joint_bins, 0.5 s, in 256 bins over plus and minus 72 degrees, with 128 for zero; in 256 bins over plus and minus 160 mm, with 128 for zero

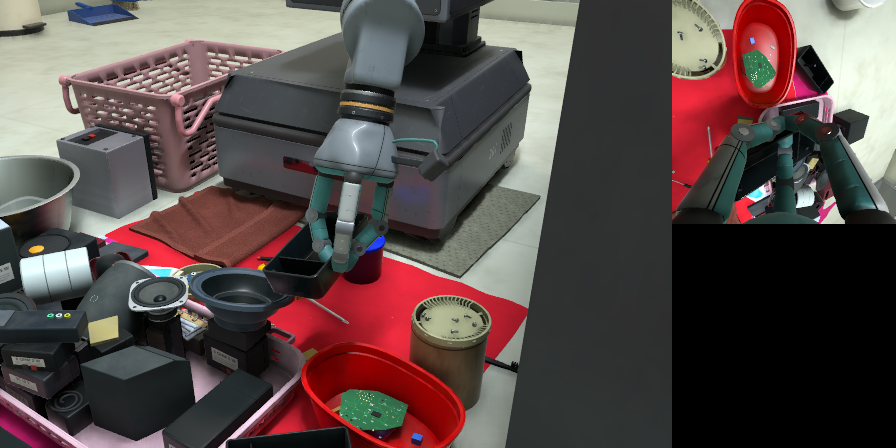R joints -28 72 87 84 -10 -16, 630 258 203, 40 4 -92, 74 -60 30, 0, tips 0 -4 146, 6 4 146, -8 6 147. Torso joints 61. Camera 1149 551 562, -77 -44 -47, -50 87 0

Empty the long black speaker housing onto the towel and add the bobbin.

134 124 156 115 103 171 40 128 128 128 128 128 128 128 128 128 128
